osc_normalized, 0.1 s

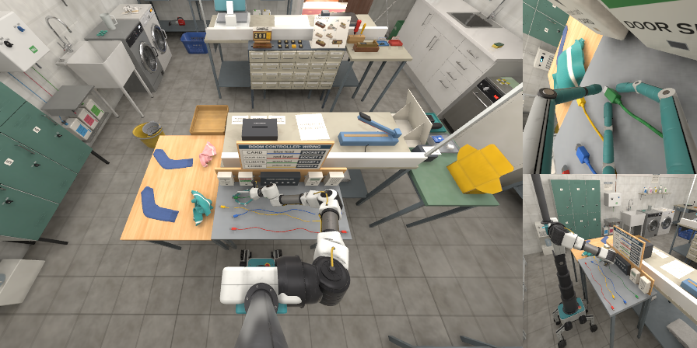R 509 174 865, 7 84 -55, -4 -54 -84, 28, tips 0 -22 199, 18 8 199, -19 7 199. Base. Head 0 60. Camera 41 -8 2019, 49 0 -87, 0 -100 0

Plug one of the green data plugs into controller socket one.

[0.004, 0.003, 0.008, 0.000, 0.000, 0.000, 0.79, 0.000, 0.038, 0.000, -0.031, -0.025, 0.000, 0.031, -0.025, 0.000, 0.000, 0.000, 0.000, 0.000, 0.000]
